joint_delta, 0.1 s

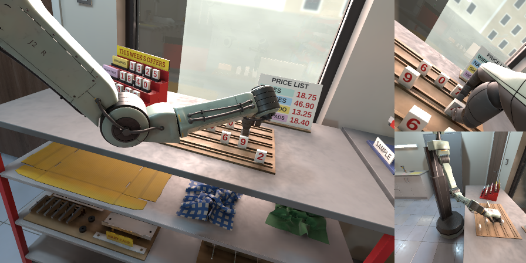R joints 17 35 69 47 -72 -58, 794 -34 902, 26 22 -94, 72 61 34, 8, tips 19 38 149, 21 76 150, 8 53 89, -13 49 79. Torso joints 624. Base. Camera 173 -541 1269, 55 70 -46, 82 -56 14

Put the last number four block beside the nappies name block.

R500499496501504496493t500505500i501495500m500500500r500500500 B500500500
